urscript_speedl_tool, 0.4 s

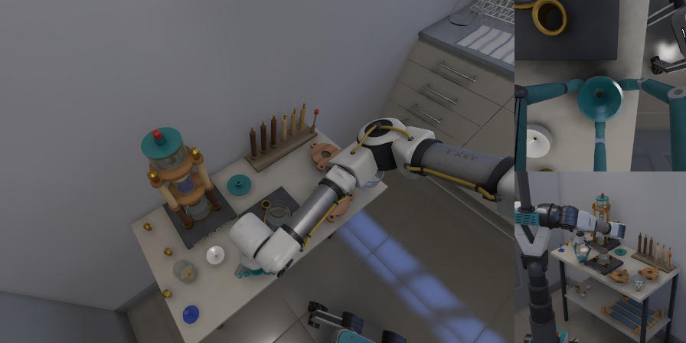R -37 814 185, 0 100 0, 11 0 -99, 49, tips 0 -31 199, 27 17 199, -25 14 198. Base. Camera 835, -3 83 56, 100 4 0

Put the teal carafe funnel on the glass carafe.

speedl(in_tool([0.042, -0.067, -0.189, 0.00, 0.00, 0.00]), a=5)
rq_move(206)
set_thumb([0.000, 0.000, 0.000])
set_index([0.000, 0.000, 0.000])
set_middle([0.000, 0.000, 0.000])
set_base([0.000, 0.000, 0.000])
